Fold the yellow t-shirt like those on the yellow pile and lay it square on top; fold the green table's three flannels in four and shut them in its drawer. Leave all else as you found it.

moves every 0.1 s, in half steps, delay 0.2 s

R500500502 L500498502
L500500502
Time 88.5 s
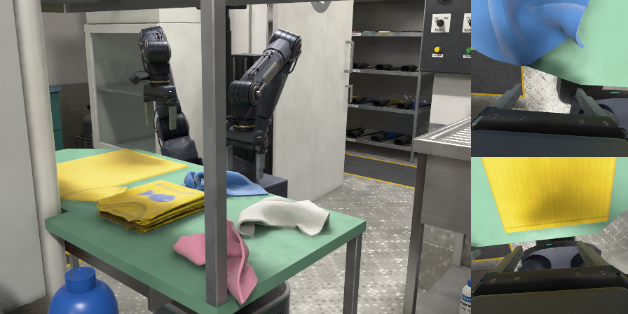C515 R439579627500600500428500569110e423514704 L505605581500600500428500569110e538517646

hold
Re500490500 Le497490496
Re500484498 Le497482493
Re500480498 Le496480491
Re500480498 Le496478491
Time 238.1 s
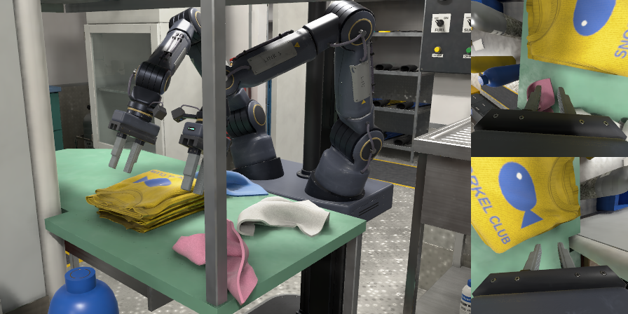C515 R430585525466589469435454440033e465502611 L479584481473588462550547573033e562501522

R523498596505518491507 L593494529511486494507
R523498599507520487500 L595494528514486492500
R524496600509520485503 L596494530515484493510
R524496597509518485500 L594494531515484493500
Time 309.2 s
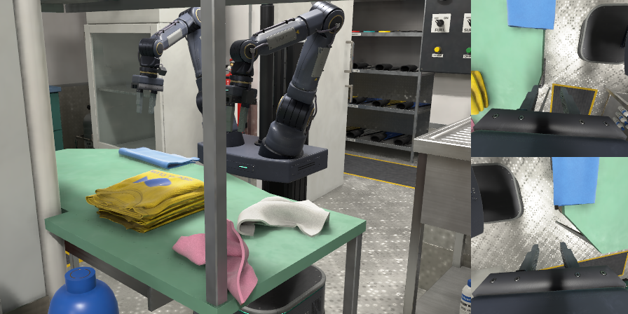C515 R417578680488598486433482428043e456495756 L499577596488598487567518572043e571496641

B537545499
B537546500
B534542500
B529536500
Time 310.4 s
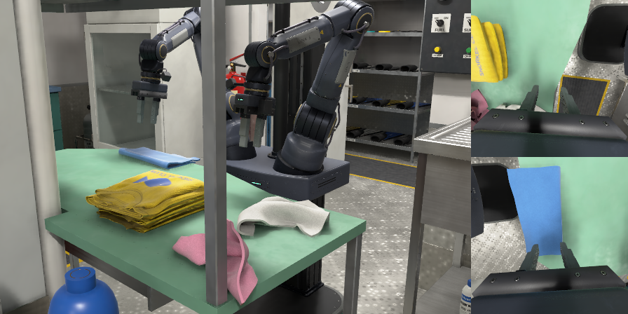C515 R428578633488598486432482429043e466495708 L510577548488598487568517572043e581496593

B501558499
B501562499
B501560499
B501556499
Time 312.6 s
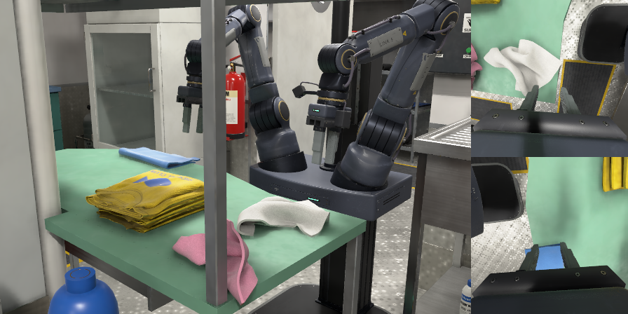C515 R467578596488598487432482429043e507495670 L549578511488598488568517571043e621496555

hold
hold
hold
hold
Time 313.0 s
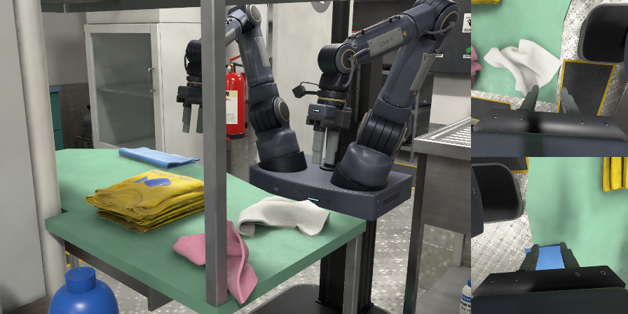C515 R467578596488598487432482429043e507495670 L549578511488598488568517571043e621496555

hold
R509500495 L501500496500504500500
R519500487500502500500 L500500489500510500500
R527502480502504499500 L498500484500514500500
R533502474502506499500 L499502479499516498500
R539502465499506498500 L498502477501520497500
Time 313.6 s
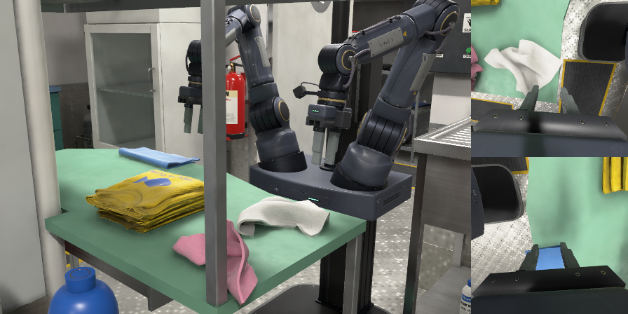C515 R470578594488598487431483429043e506494669 L548578510488599488571517568043e620496553

R546504461499508498500 L498502471501524497500
R552504456501508497500 L497504467499528498500
R557506452501508497500 L496504463499530498497
R561506449501510497500 L497504461501532497500
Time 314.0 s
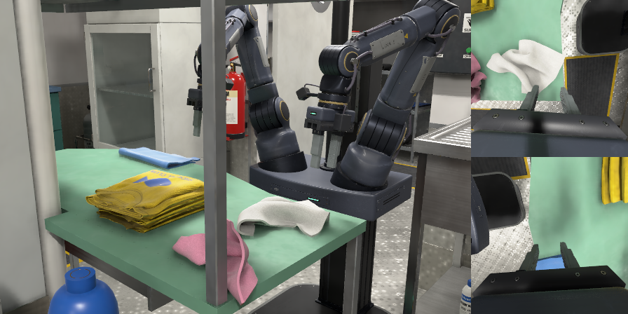C515 R478579586489599489427484433043e503494662 L548579503488599491582515555043e618498547

R562506448502510499500 L497504461501534497500
R561506449502508499500 L497504461499534498500
R562506448501510497500 L496504459499534498500
R562506446501510496500 L494504460501534497500
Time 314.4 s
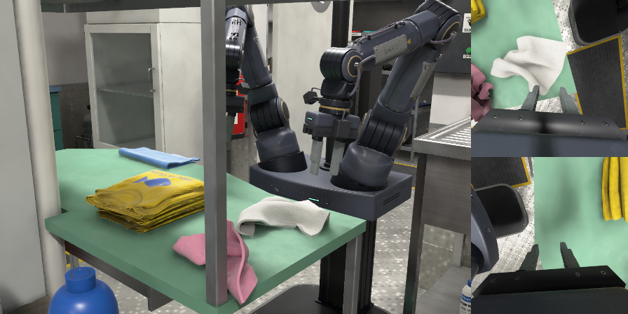C515 R490580575489599491423485438043e501494654 L547580496488599495592513536040e617501541

R562506446501510497500 L495502461501534497500
R564506446501510497500 L497504461501534497500
R562508446501510497500 L496506463499534498500
R559512443501510497500 L492508471499534498500
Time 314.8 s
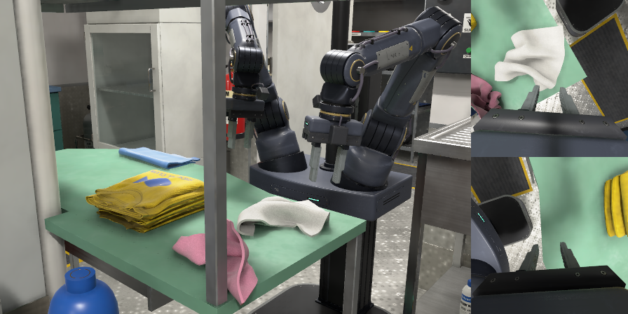C515 R505582562490599493418488444043e501495636 L545581485489599499599511508040e613508531

R552514443501510497500 L491510482499532498500
R552518442499510498500 L490512489500532500500
R550520442499510498500 L488514491498532501500
R549520440499510498500 L487516494497534499500
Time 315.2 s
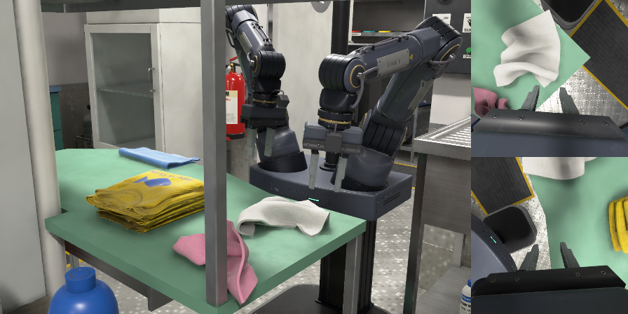C515 R517585548491600496414490451043e505498620 L544583479490600502598510482040e610512525

R546520439499510498500 L487514494499534498500
R547520441499510498500 L487514494499534498500
R546518444499510498500 L489514493499532498497
R542516449498508501500 L490512495500528500500
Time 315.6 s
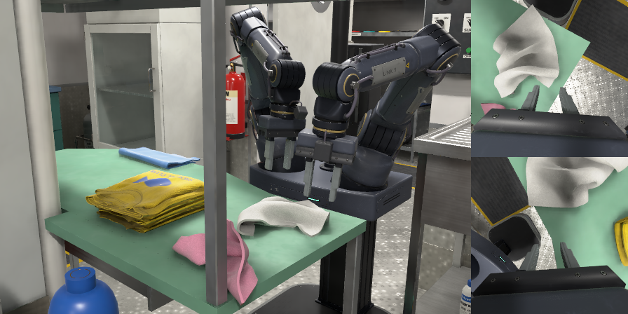C515 R527589536492600497410491457043e509502608 L541587477492600504591509461040e608516521

R535514456498506501500 L492512496500524500500
R530512464499506498500 L493510498497520499500
R525510470499506498500 L493506498497518499500
R519508476 L495504498500514500500
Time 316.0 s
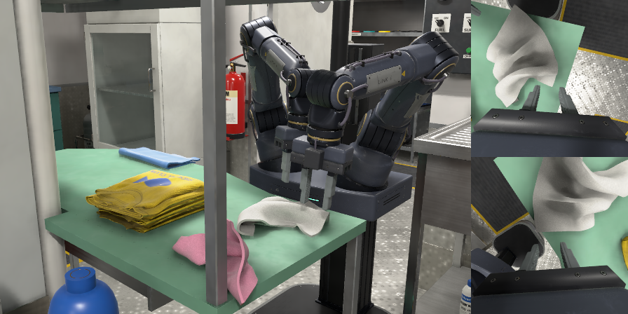C515 R537593523492600497407491463043e518511594 L539590475493600505579508440037e606520517

R515506482500504500500 L496502499500512500500
R508502493
L499498503
R501498502
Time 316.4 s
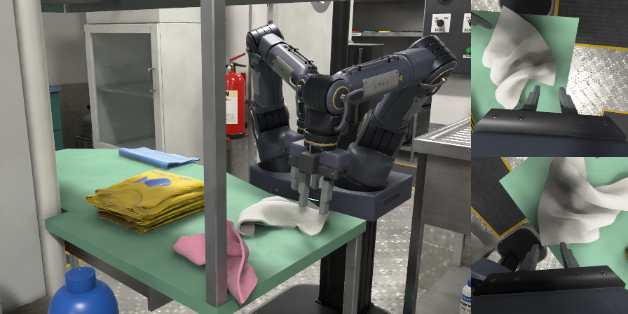C515 R540595518492600498406492467043e521514590 L538592474494600505573508432037e604521516

hold
hold
hold
L499498504
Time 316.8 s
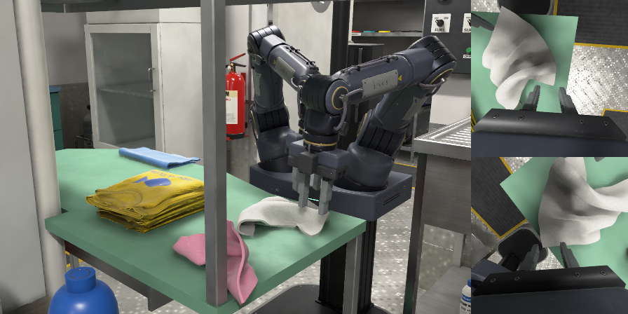C515 R541595517492600498406492467043e521514590 L538592475494600505573508432037e604521516

hold
L499496504
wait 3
R499504503 L499508504
R499510503 L499516504
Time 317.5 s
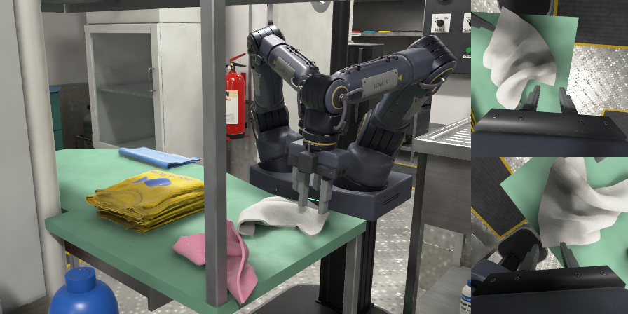C515 R541595517492600498406492467043e521514590 L538591475494600505573508432037e605521516

R499516503 L501524504
R499520503497500499500 L501530504
R499522503 L502532506
R499520504 L502532506
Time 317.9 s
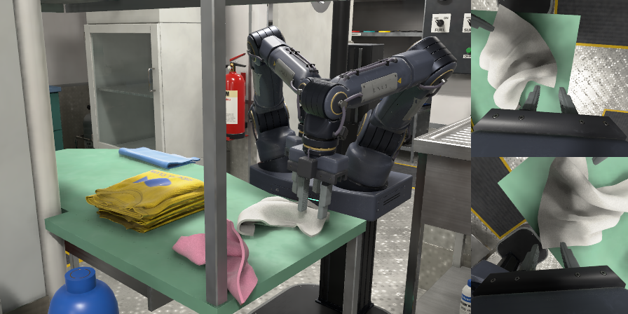C515 R541598517492600498406492467043e521515589 L538595475494600505573508432037e605522516

R499516504 L501526504
R499512503 L501518504
L501508504
hold
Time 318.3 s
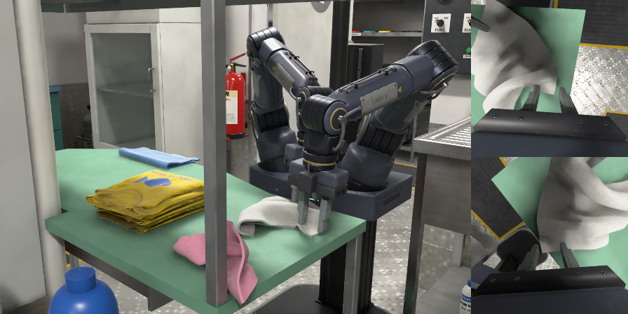C515 R540602518493600497406492467043e520516589 L538602476495600505573508432037e605524514

hold
hold
R501500504 L499498503
R501502502 L499500503
R499504503 L499504503
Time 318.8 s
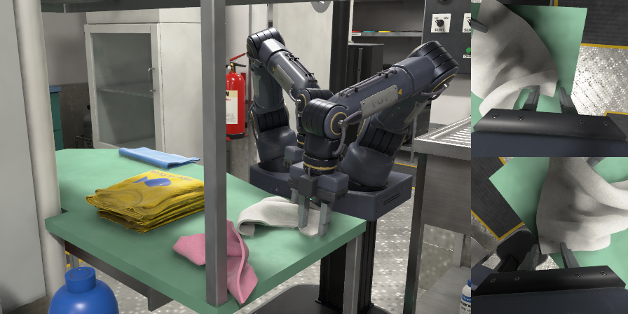C515 R540603518493600497406492467043e520516588 L538603476494600505573508432037e605524514

R499506503 L499506504
R499506503 L499504504
R499504503 L499504503
R499504503500500500496 L499504503500500500497
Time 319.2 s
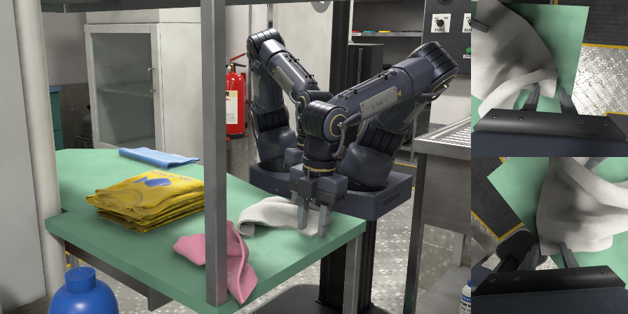C515 R540605517493600497406492467043e520516588 L538605476494600505573508432037e605524514

R499506503 L499504503
R501504502500500500496
hold
R499504503500500500505
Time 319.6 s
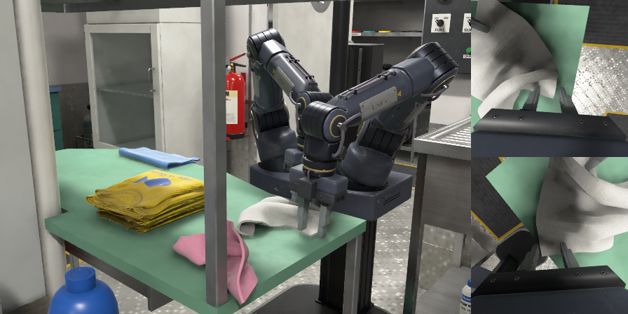C515 R540605517493600497406492467043e520517588 L538605476494600505573508432037e605525514

R499504503499500498490
R499504503499500498495 L499504503500500500497
R501504502
R501504504502500499490 L501504502500500500495
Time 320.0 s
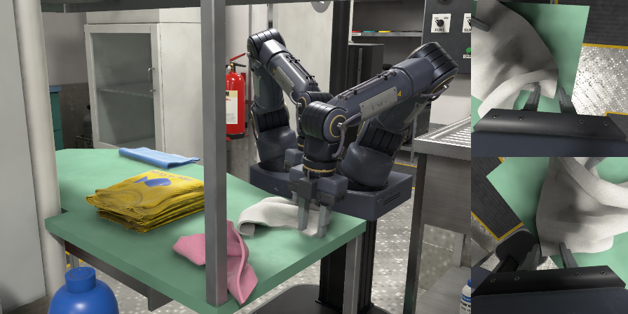C515 R540605518493600496406492467040e520516588 L538605476494600505573508432033e605525514

R503504503502500499490
L501504502500500500497
R504506505
R499504503499500498490 L503504501500500500497
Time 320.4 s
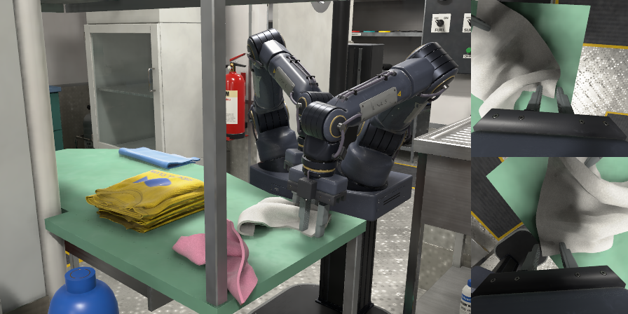C515 R541605518492600497406492466033e521517588 L538605476494600506573508432026e605525513

R504504505499500498495
R506506504499500498490 L503506501497500499497
R504504505502500499497
R504504505502500499495 L503504501499500498496
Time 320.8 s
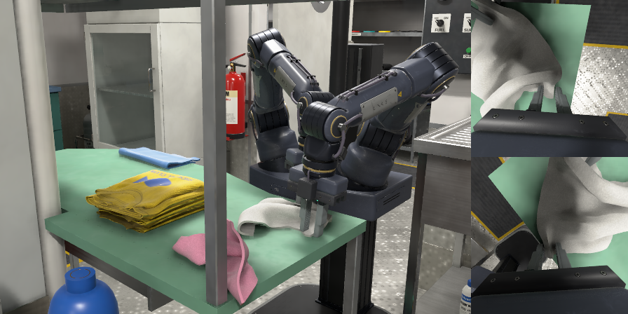C515 R541605518492600496406491466024e521516588 L538605476493600506573509432021e605525514

hold
R504504505499500498490 L501504502500500500497
R504506505
R506506504501500497496 L503506501499500498496
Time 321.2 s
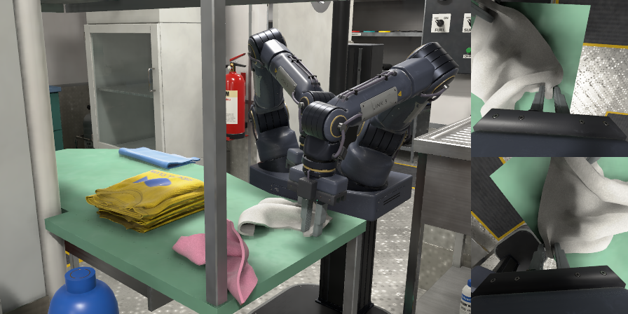C515 R542605518492600496406491466016e521516588 L538605476493600506573509432016e605525514

L503504501
R504506505502500499496 L503504501499500498496
R504504505
R506506504500500500495 L503506501500500500495
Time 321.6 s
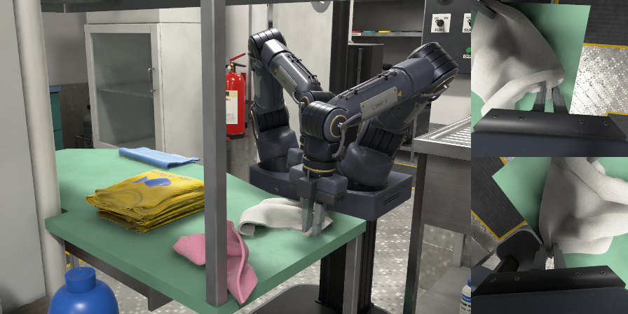C515 R542605518492600497406492466010e521516588 L538605476494600506573508432010e605525514

R506506504499500498495 L501504502500500500495
R505504507
hold
hold
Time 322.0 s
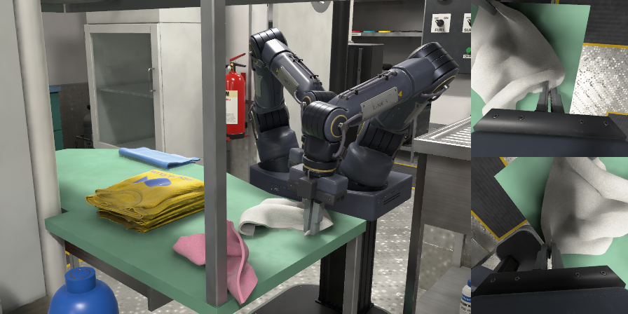C515 R543605518492600496406492466007e522516588 L538605476493600506573509432005e605525513

R501506504 L503504501499500498490
hold
hold
hold
hold
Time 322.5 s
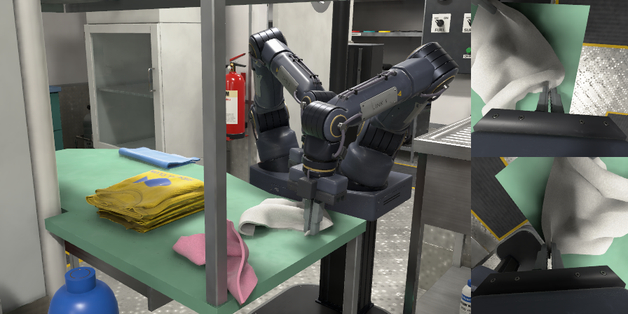C515 R543605519493600496406492466007e522516588 L538605476494600506573509432004e605525514

R502502506 L503498503500496500500
R503496508 L506490504500492500500
R501490510 L509480507499490498500
R500486513 L509470507497488499500
R500480513500500500490 L510464509498484501500
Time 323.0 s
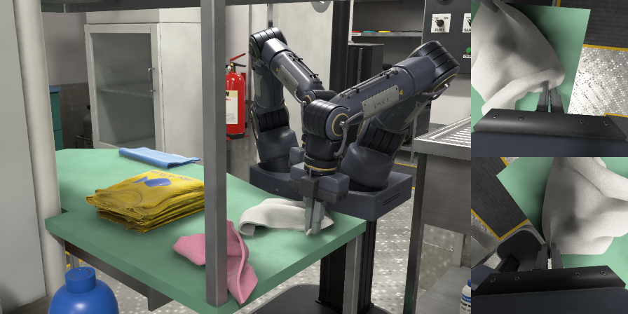C515 R543604519493600497406492466006e522516589 L539603476494600506575509435004e605524514

R500476513 L512464511500482500500
R501474515501500502500 L515466512502478499500
R500472517 L518470515500476500500
R498470520 L521472518500474500500
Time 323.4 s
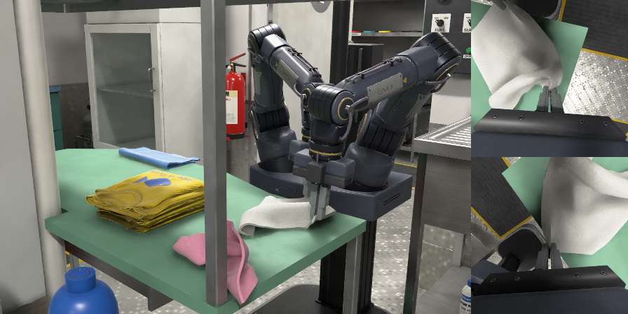C515 R543600521493600497406492466005e521513591 L541596478493600504583508445004e608519518

R498468524502496499500 L524474521500472500500
R499470526502494499500 L522476522500472500500
R497470527500492500500 L523476524500470500500
R497472529500490500500 L525476523500470500500
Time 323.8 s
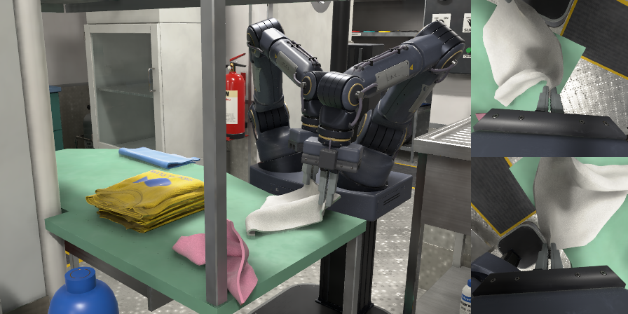C515 R543593526492600498407492464004e520508597 L547590482492600503593508465004e612512525

R497472529500490500500 L524476521500472500500
R497470529500492500500 L524476521502470499500
R497472529500492500500 L523476524502472499500
R497472527500490500500 L523476524500470500500
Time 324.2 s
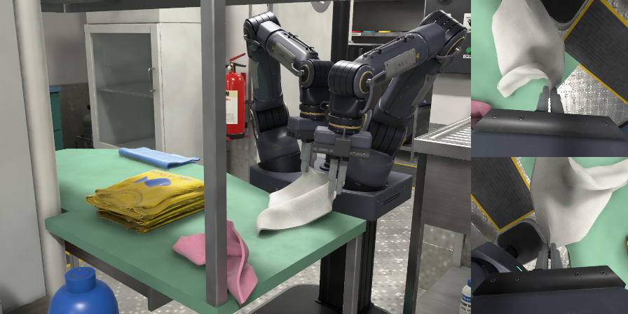C515 R543586532492600497410492458004e518504603 L552585486492600501599508487004e616507533

R496474525500490500500 L524476526499470498500
R495474521502490499500 L524476527499470498500
R495474521502488499500 L525476529499472498500
R493476517500486500500 L523478530502472499500
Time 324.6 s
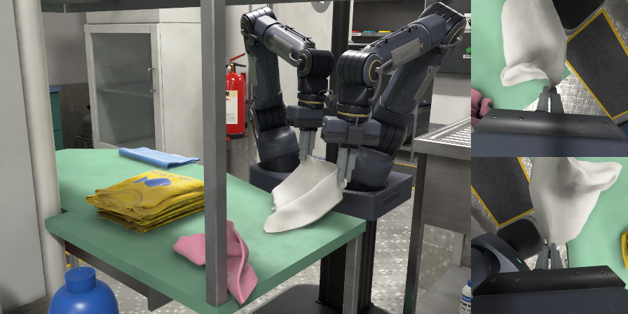C515 R542581536493600496413492452004e516502607 L557581490492600499599508506004e618503539

R493478515500488500500 L523478530502472499500
R492476513501488497500 L525476529501472497500
R493476515501486497500 L525476529501470497500
R495476515502486499500 L523476530500470500500
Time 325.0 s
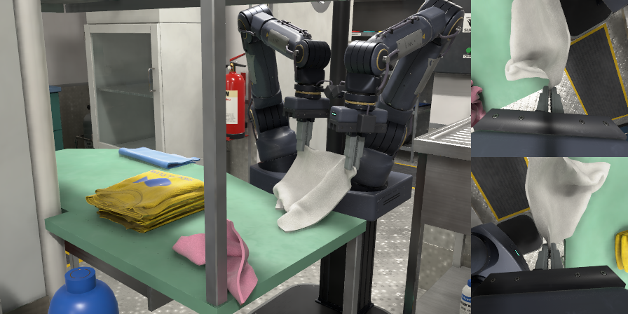C515 R541576539493600496417492444004e514500611 L562576496493600498596507528004e621499549

R495476515500488500500 L524476532499470498500
R495478515499488498500 L523478530501472497500
R492478513501486497500 L523478530502472499500
R492478513502488499500 L523478528502472499500
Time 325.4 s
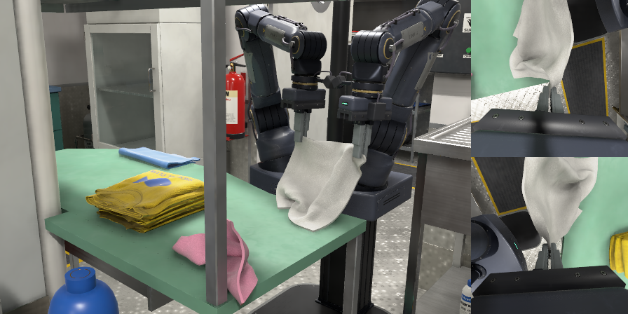C515 R539571542495600496424494435004e511498616 L568571503495600497586506550004e624495561

R494480513500490500500 L522480526501474497500
R496482512500490500500 L519482523499478498500
R495484510502490499500 L516484522500482500500
R496486508502492499500 L513486519502484499500
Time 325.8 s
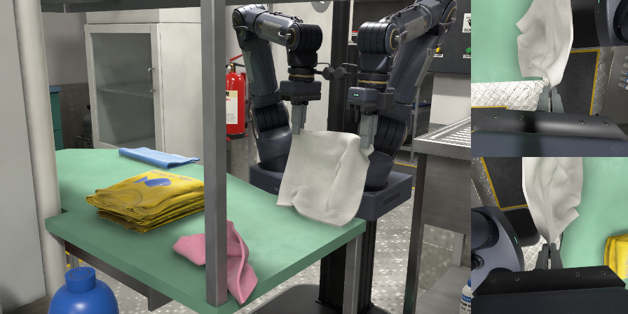C515 R538567545496600496430495429004e510497618 L573566508496600496575505566004e625493569

R496488508500494500500 L512488515501486497500
R498490507500496500500 L509490514499488498500
R498492507500496500500 L507492513500490500500
L505494507
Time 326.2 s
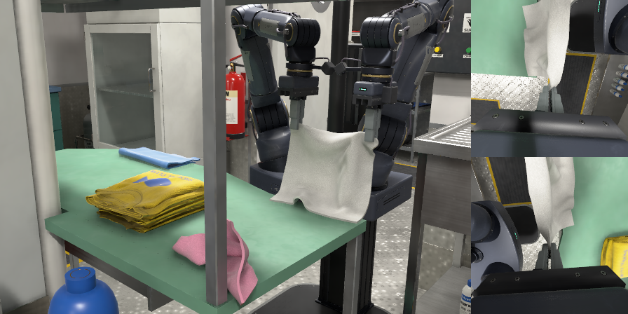C515 R537564546496600497433495426004e509497619 L575564511497600497567504574004e626493574

hold
hold
hold
hold
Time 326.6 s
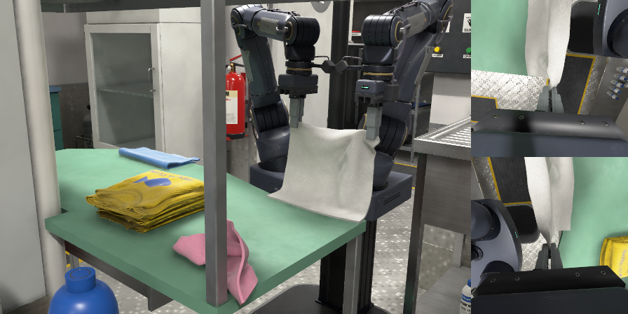C515 R537564546496600497434495425004e509497620 L576564512497600497566504575004e626493574

hold
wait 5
R500492506 L501494504498500501500
R499486509 L500486506
R500480511 L501478508
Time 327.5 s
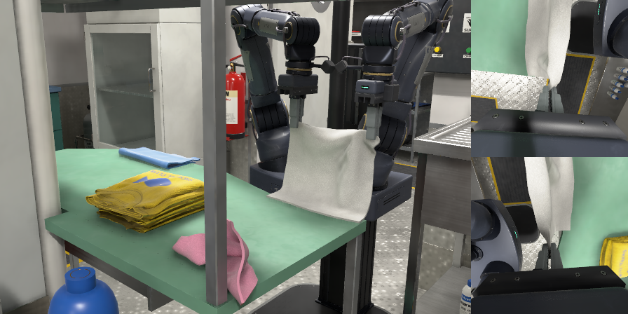C515 R537564546496600497434495425004e509497620 L576564512497600497566504575004e626493574

R498476511 L501474508
R498472511 L503472509
R498470513 L503470509
R499468515 L503470509
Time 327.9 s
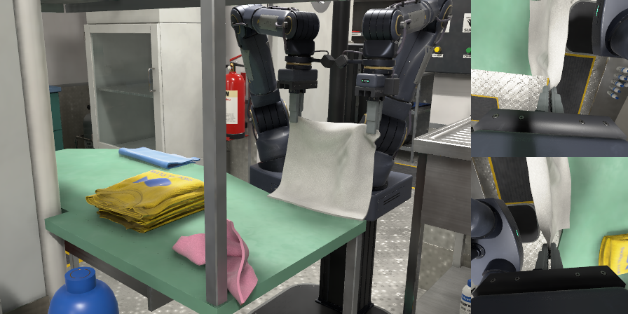C515 R536559548496600497434495425004e509496622 L576559513497600496566505575004e626493577

R498468513 L501470510
R498470513 L501468510
R496470514497500499500 L501468510
R496470514 L501470510
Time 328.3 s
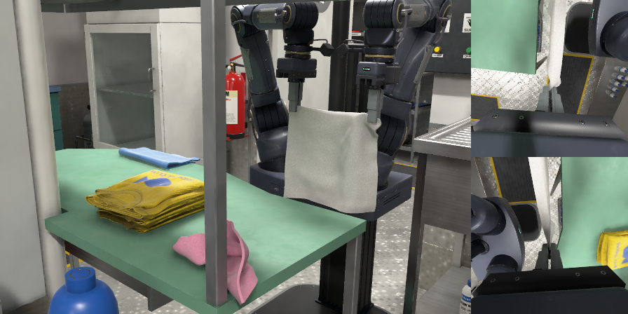C515 R536553550496600497434495425004e509495624 L577554514497600496566505575004e626493578

R498472513 L501474510498500501500e496498512
R500478511 L502478506
R499486509 L504486505
L501492504
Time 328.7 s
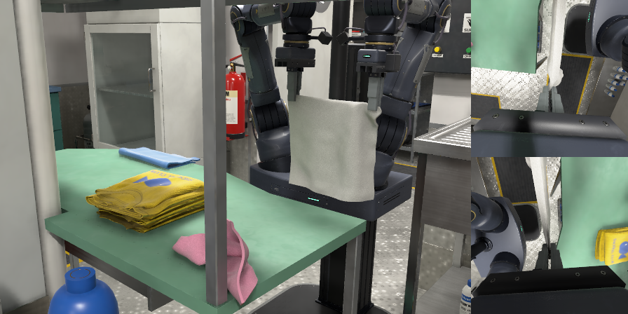C515 R536546552497600496434495425004e509494628 L577547516496600495566506575004e626493581

hold
R499498503
hold
hold
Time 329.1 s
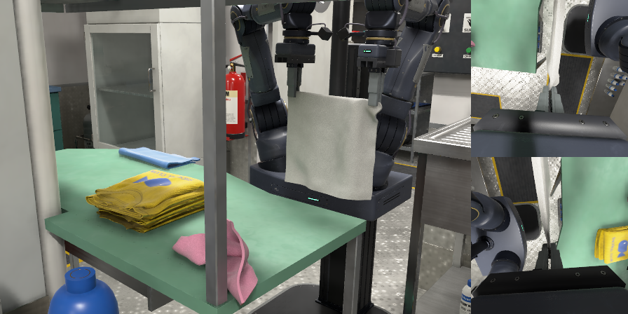C515 R536545553497600496434495425004e509494628 L577545516496600496566506575004e626493581

hold
hold
hold
hold
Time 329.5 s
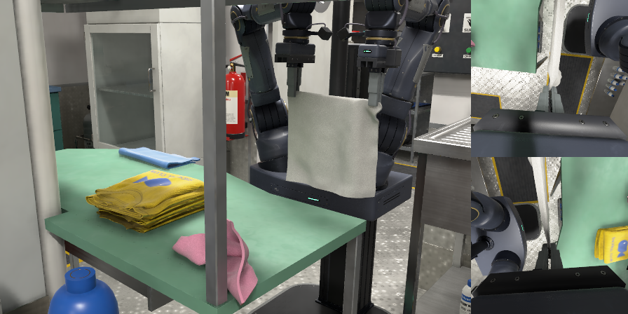C515 R536545553497600496434495425004e509494628 L577545516496600496566506575004e626493581

hold
hold
hold
hold
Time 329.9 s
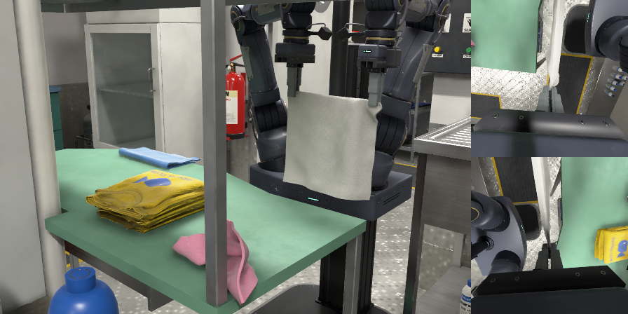C515 R536545553497600496434495425004e509494628 L577545516496600496566506575004e626493581

hold
hold
hold
hold
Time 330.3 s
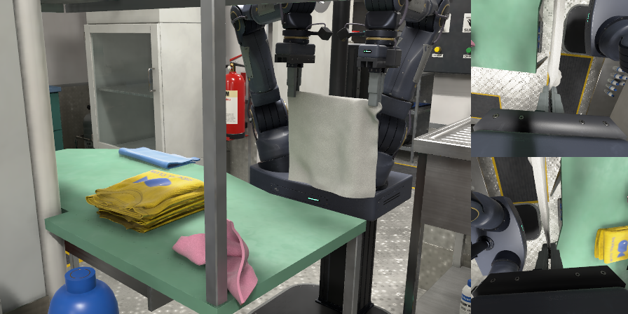C515 R536545553497600496434495425004e509494628 L577545516496600496566506575004e626493581

hold
hold
hold
hold
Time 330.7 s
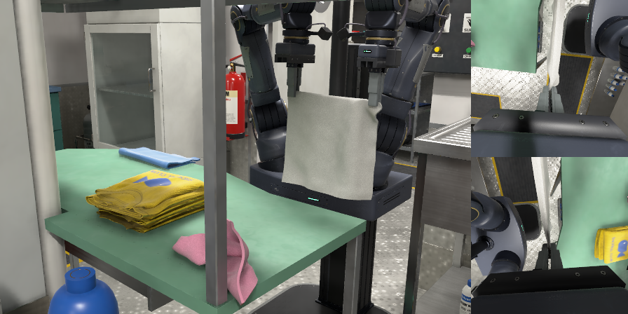C515 R536545553497600496434495425004e509494628 L577545516496600496566506575004e626493581

hold
hold
hold
hold
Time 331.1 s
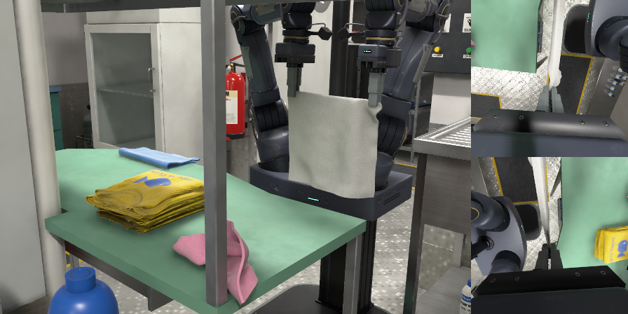C515 R536545553497600496434495425004e509494628 L577545516496600496566506575004e626493581

hold
hold
hold
hold
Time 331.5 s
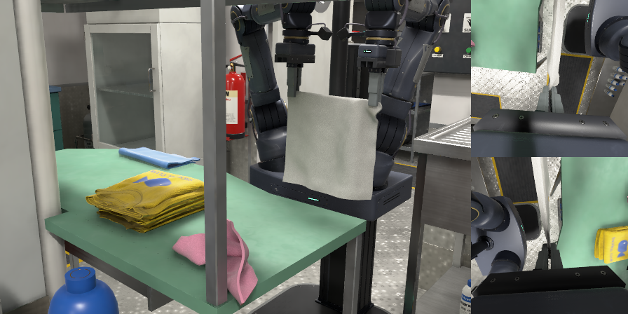C515 R536545553497600496434495425004e509494628 L577545516496600496566506575004e626493581

hold
hold
hold
R499504503 L501504502
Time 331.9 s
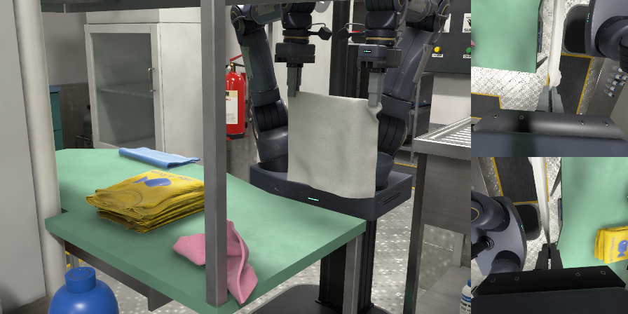C515 R536545553497600496434495425004e509494628 L577545516496600496566506575004e626493581

R499510503 L500510500
R498516501 L500514500
R498518501 L498518501
R498522501500498500500 L498522501
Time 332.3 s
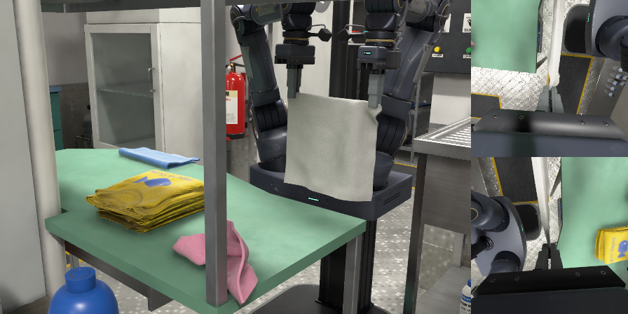C515 R536547553497600496434495425004e509494628 L577547516496600495566506575004e626493581

R496526501 L498524501
R498528501 L498528501
R498532501501500502500 L497532499500498500500
R497536499 L497536499
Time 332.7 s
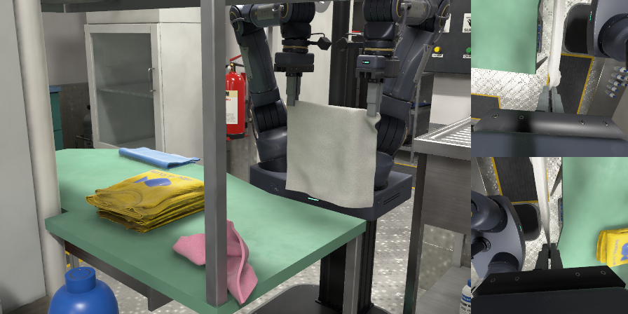C515 R535552552497600496434495425004e508495627 L576552516496600495566506575004e626493580

R497538497 L497538499
R494540496 L494540496500500500500
R491542493 L491540493
R485538488 L487536488
